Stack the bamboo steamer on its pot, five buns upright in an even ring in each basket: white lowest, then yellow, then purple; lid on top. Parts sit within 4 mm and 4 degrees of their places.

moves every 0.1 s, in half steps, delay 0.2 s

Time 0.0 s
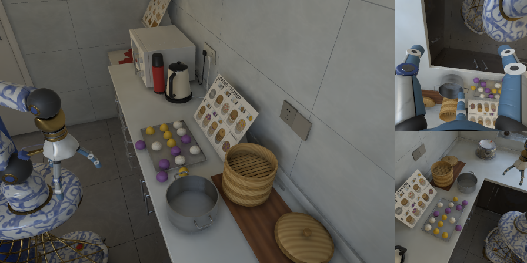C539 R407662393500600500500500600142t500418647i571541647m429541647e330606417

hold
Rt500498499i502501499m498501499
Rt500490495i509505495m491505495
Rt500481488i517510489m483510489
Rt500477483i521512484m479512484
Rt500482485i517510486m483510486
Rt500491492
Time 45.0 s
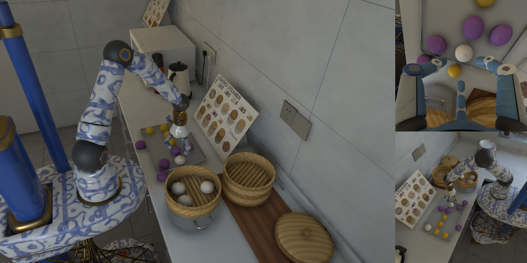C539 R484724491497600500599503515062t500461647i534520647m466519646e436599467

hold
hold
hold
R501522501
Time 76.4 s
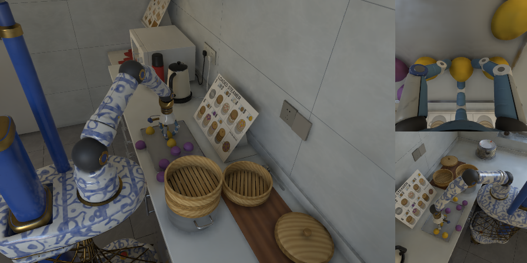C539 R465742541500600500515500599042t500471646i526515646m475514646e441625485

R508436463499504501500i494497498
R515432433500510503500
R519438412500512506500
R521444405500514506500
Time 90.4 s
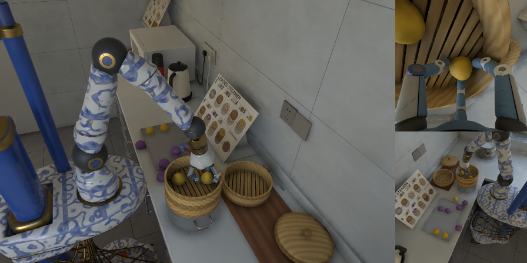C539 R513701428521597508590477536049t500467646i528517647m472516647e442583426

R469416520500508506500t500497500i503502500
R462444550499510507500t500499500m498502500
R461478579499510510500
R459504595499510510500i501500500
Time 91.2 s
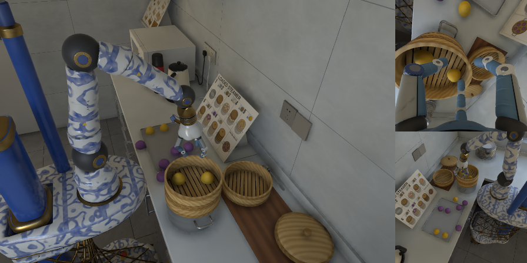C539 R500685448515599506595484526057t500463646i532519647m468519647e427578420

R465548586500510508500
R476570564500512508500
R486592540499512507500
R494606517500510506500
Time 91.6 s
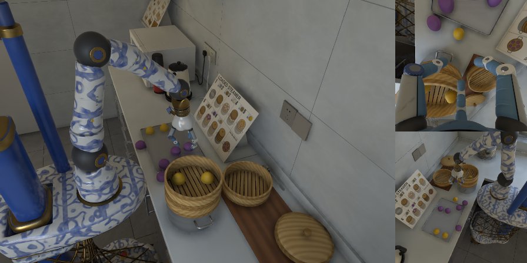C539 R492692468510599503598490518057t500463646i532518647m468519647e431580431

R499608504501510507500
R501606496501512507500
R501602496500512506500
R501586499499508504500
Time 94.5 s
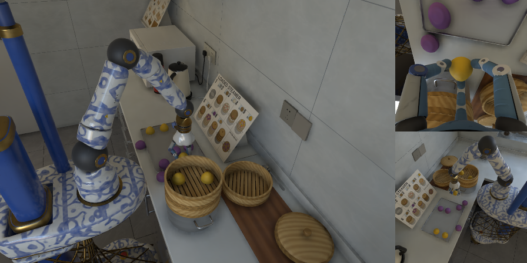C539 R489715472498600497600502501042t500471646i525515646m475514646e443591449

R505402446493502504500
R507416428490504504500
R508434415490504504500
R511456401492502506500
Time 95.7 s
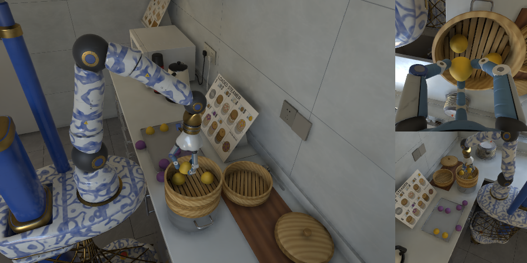C539 R494685421490598484599510496042t500471646i525515646m475514646e432580423

hold
hold
R500500500499500499500
hold
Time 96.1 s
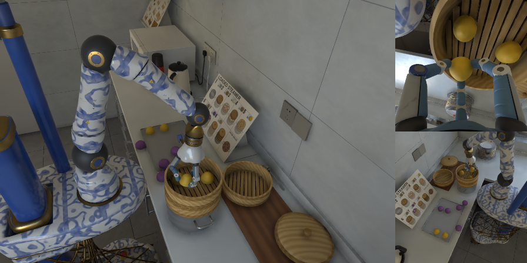C539 R495689413488598482599511495042t500471646i525515646m475514646e436581424

hold
R499516496
R496534493
R494544492
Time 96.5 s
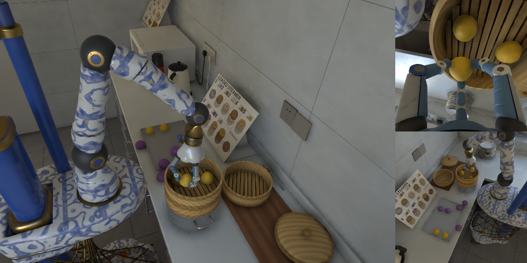C539 R495689413488598481599511495042t500471646i525515646m475514646e436581424

R496542493
R496534493500500500500e521510521
R497524494t500503499i496497499m505497499
R499512499t500501500i498499500m502499500
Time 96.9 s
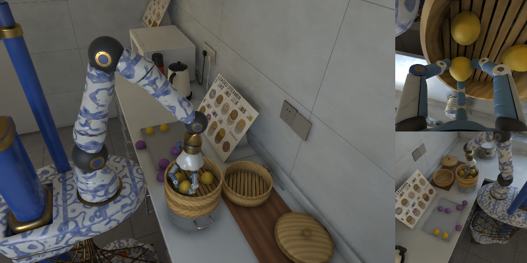C539 R494697411488597481599511495042t500471646i525515646m475514646e440582427

R499504499t500499500i501500500m499500500
Rt500499500i501501500m499501500
R500500500t500498500i502501500m498501500
Rt500498500i502501500
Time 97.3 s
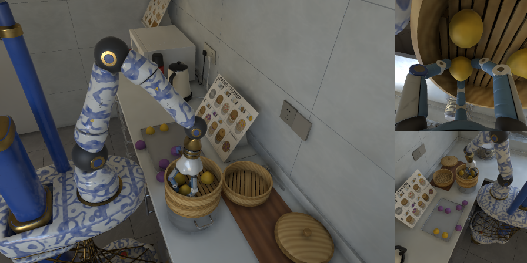C539 R493701411488597481599511495044t500470646i526515647m475515647e443583429

Rm497502500
Rt500499500i501501500
Rt500499500i501501500
hold
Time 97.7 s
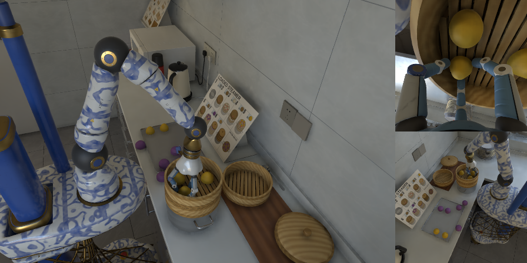C539 R494701411488597481599511495048t500468646i528516647m473516647e443583429

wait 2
R503470506
R506438514t500497500i502501500m498501500
R507416527501500499500i503502500m497501500
R506410542
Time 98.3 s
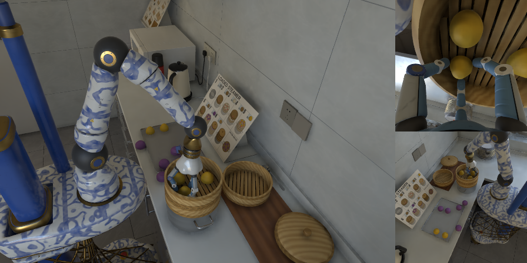C539 R494699411488597481599511495051t500466646i529517647m471517647e441583429

R499428566503502500500t500499500
R491454589504502499500
R482484603
R476510603504502499500
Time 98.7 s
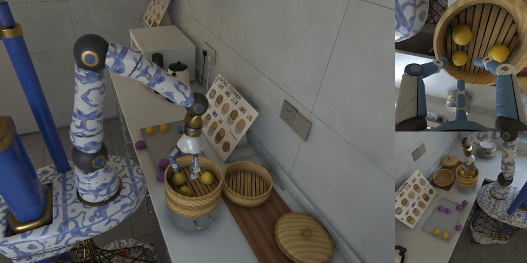C539 R494682420489598482599510495057t500463646i532519647m468518647e431579422

R475526602
R472532605504502499500
R472534605506502497500
R472534602506502497500
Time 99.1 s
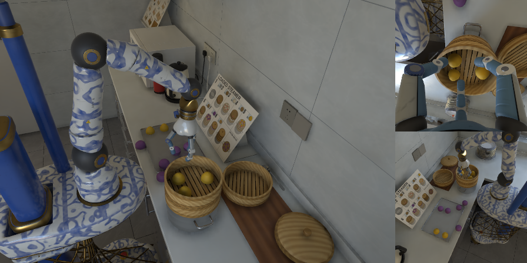C539 R491681439491598484599509494058t500463646i532519647m468518647e430580426

R474532601506500497500
R474532603506500497500
R472534605506502497500
R472534602506502497500
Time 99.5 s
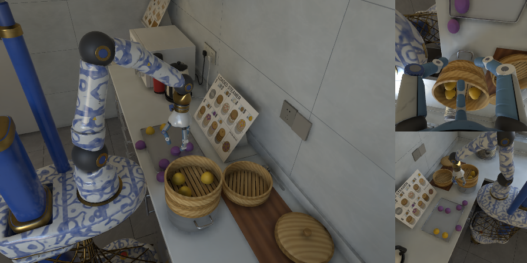C539 R484689464492599487600507493058t500463646i532519647m468518647e432582435

R472534602506502497500e499524561
R472534602506502497500
R474534603506500497500
R474534603506500497500
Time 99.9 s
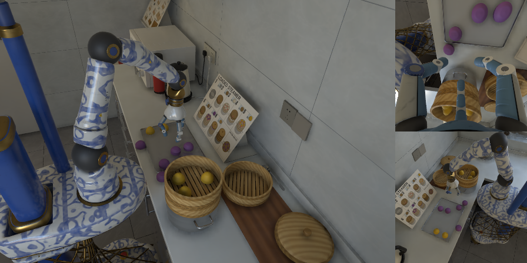C539 R478696485494599489600505492058t500463646i532519647m468518647e433586447

R474534603507502499500
R472534602507502499500
R474536603506500497500
R475536602507500496500
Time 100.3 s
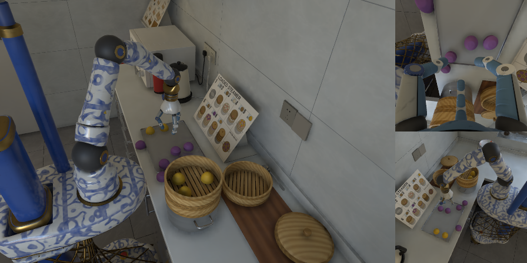C539 R473702504495600491600504491058t500463646i532519647m468518647e433594461

R472540602507502496500
R474542601506502497500
R475546599506502497500
R475550596506502497500
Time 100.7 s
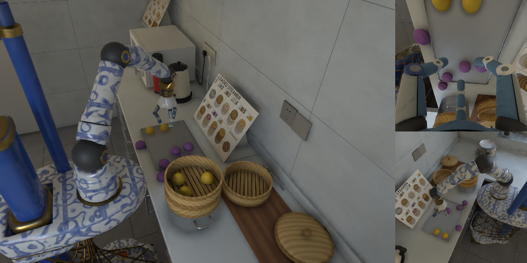C539 R466711529497600495599502490058t500463646i532519647m468518647e432604473

R476558589506500497500
R479564581506500497500
R486562557506500497500
R493552533507500499500
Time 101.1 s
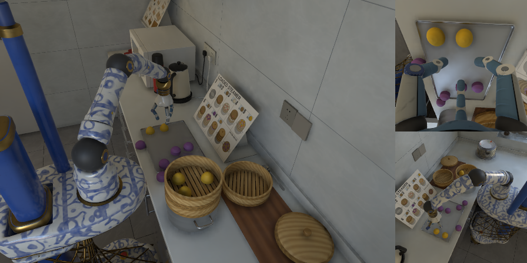C539 R461720546499600497599501489058t500463646i532519647m468518647e431620486

R497532514
hold
hold
hold
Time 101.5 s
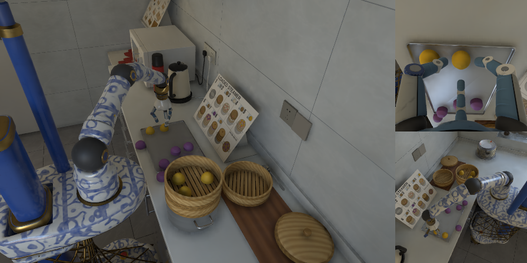C539 R458732557500600499599500489058t500463646i532519647m468518647e431631491

R500522497
R500542494t500502500i498498500m503498500
R500548494t500508500i493496500m508496500
R500538497t500506500i495497500m505498499
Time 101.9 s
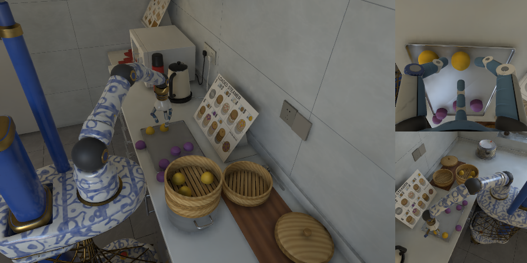C539 R458734557500600500599500489058t500463646i532519647m468518647e431632491

R501522499t500504499i494497498m506497498
Rt500501500i498499500m502499500
Rt500499500i500500501m499500500
Rt500503499i496498499m503498499
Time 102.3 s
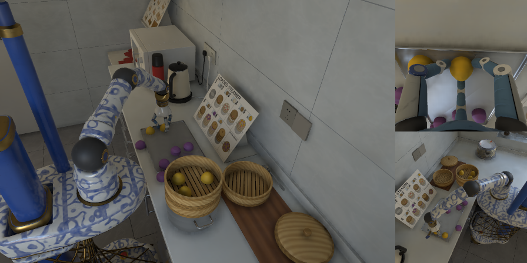C539 R458742556500600500599500489045t500470646i527516646m474515646e432636492

Rt500506499i493496498m507496498
hold
R500496500i494496498
R500474500
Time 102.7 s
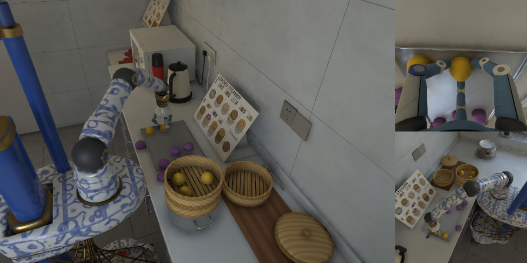C539 R458742556500600500599500489043t500470646i526515646m475514646e432636492

R500446497
R503420486501504499500
R508404472503506500500
R515408450503506500500e490414456
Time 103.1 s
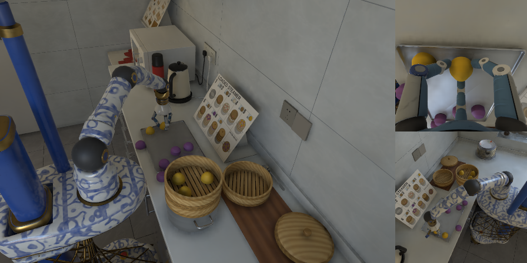C539 R458739556500600500599500489042t500470647i526515646m475514646e431632491

R524416431503508500500e493410445
R528434415504508501500e500414438
R532448402504508501500
R533460398503508503500
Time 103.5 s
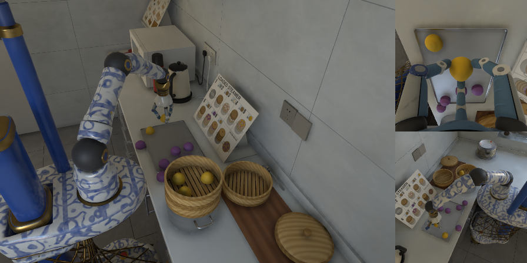C539 R462718547500600504599500484042t500470647i526515646m475514646e429614482

R533464398501508501500
R533464395503508500500
R533464395503506500500
R535464397503508503500
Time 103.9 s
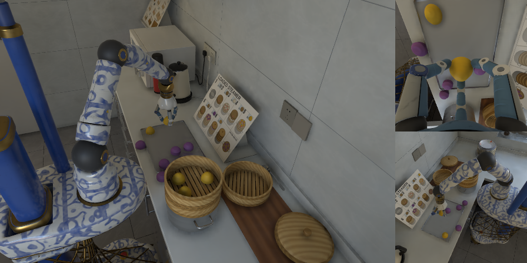C539 R469709526500600508598502479042t500470647i526515646m475514646e431598467

R535466397503508503500
R535466394503508503500
R533464395501508501500
R535464397501508501500
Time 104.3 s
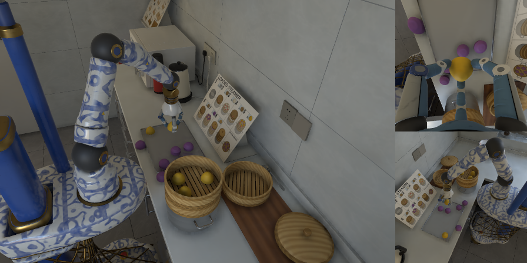C539 R476701505500599511596503473042t500470647i526515646m475514646e432588451

R535464397504508501500
R535466397504508501500
R535466397503508503500
R535468397503506503500
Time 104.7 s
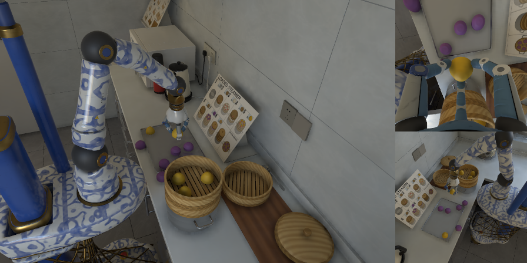C539 R482694486499599514595505469042t500470647i526515646m475514646e431582435

R535470394503506503500
R535474394504508501500
R535480394501508501500
R536490395501508501500
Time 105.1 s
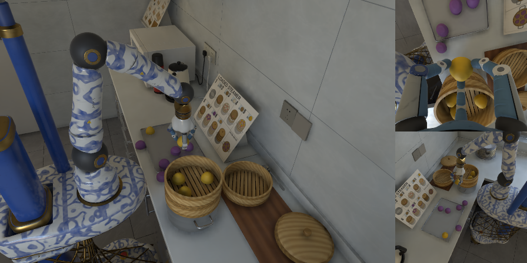C539 R490687461499598519593508464042t500470647i526515646m475514646e429579424

R535502399503508503500
R525520424503506503500
R517532455501504501500
R508526480
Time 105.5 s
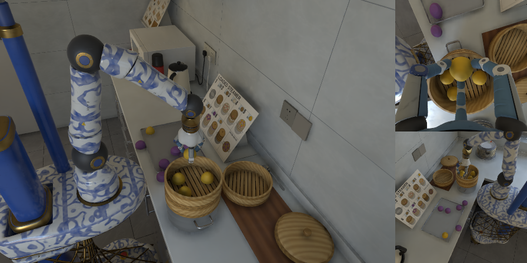C539 R498684439499598522591511459042t500470647i526515646m475514646e430579419

hold
hold
hold
hold
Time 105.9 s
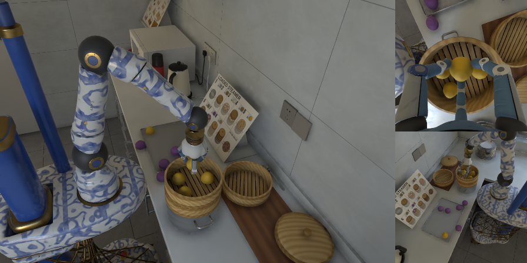C539 R500689433498597523590512457042t500470647i526515646m475514646e435580421

hold
hold
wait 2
R500516506
R499534510
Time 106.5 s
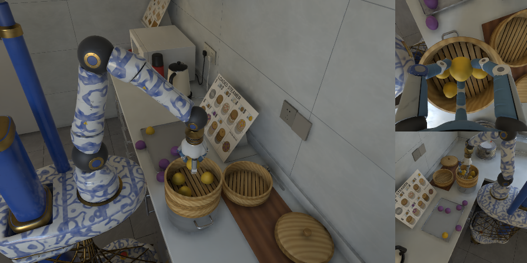C539 R500689433498597522590511457042t500470647i526515646m475514646e435580421

R499544513
R497542511e526510525
R499536507
R500526506i496498499m504498499
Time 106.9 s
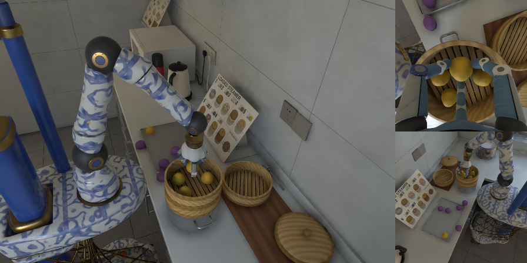C539 R500696435498597522590512457042t500470647i526515646m475514646e439581424

R500514503t500501500i499499500m501499500
Rt500499500i501500500m499500500
Rt500498500i501500500m499500500
Rt500498500i502501500m498501500
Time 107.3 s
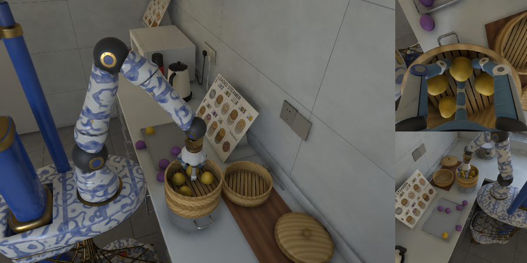C539 R500701436498597522590511457044t500470647i527515647m475515647e443583428

Rt500498500i502501500m498501500
Rt500498500m497502500
hold
hold
hold
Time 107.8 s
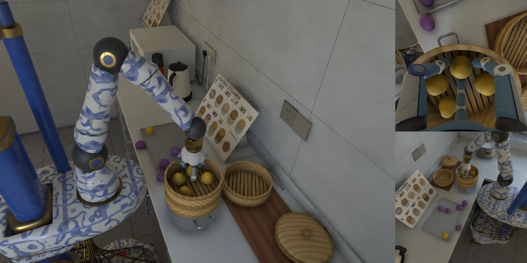C539 R499701437498597522590511457048t500467647i529516647m473515647e443583428

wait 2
R500468492
R499436487t500498500i502501500m498501500
R491410492499498499500t500497500i503502500m497502500
R484406510496496499500
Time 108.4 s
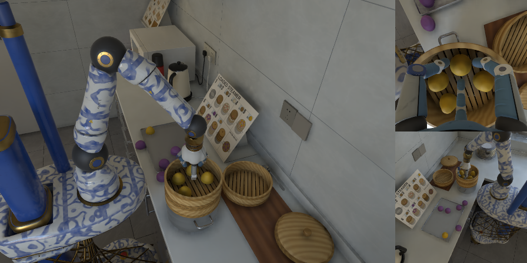C539 R500697436499597522590511457051t500466647i529517647m471517647e441582426

R471434544494496500500
R455474577494494500500
R450510594494494500500
R451530595497494500500
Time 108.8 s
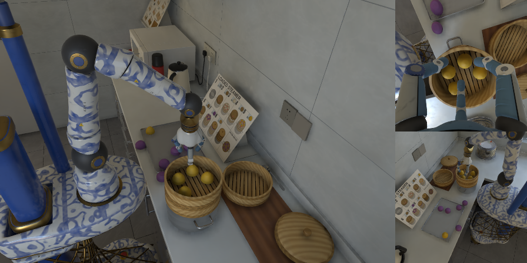C539 R495681441499598520591509459057t500464647i532518647m468519647e427578417

R452540596497494500500
R452542596496494499500
R451542598496494499500
R451542595497494500500
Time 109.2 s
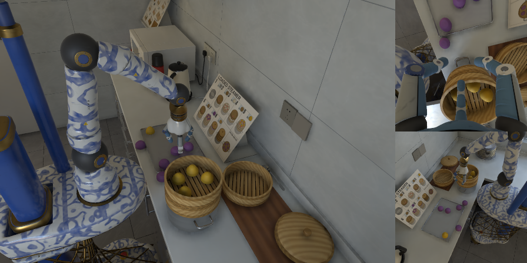C539 R484687461499599516593507463058t500464647i532518647m468519647e426578420

R451542595497494500500
R452540594496494499500
R454540595497494497500
R452542596499494499500e500526576
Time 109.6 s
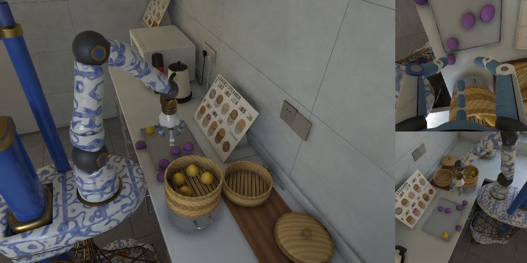C539 R475695479499599512594505466058t500464647i532518647m468519647e428580431

R451542595497494500500
R452542596497492500500
R452542596497494500500
R452544596497494500500
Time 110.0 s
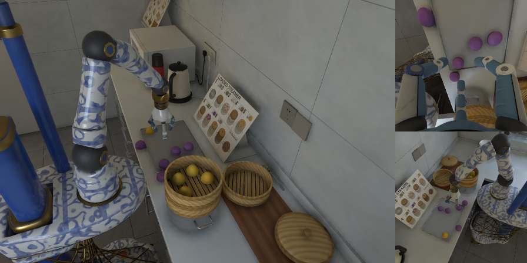C539 R465704499500600509595503470058t500464647i532518647m468519647e429585447

R452544596497494500500
R452546596499494499500
R454546595497494497500
R454548595496494499500
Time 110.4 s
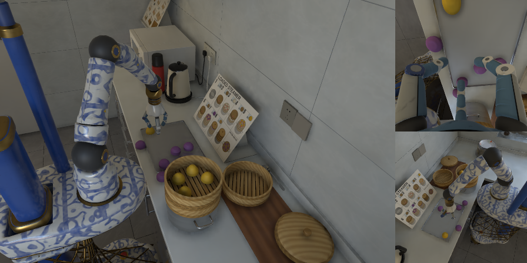C539 R455713519499600505597502475058t500463647i532518647m468519647e427595463

R457552592497494500500
R458556585497494500500
R468552567499494499500
R479546544500496500500
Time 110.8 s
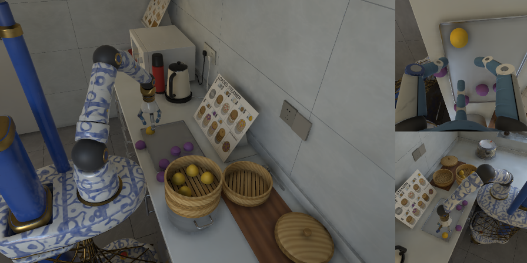C539 R443725541500600501598500479058t500464647i532518647m468519647e422609479

R492528520
R499510507
hold
hold
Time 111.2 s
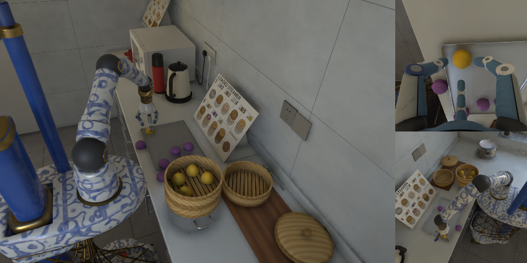C539 R439732548500600499598500481058t500463647i532518647m468519647e421620487

R503522500
R503542500t500504500i497498500m503498500
R501548501t500509500i492496500m508496500
R501538501t500506500i495497500m505497500
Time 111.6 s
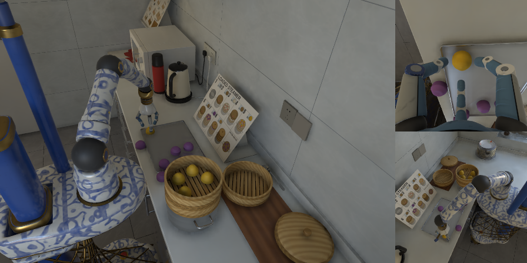C539 R440735549500600500598500481057t500464647i532518647m468519647e421621487

R501522499t500505498i494496498m506497498
Rt500506498i492495497m507496497
Rm507496498
R500500500
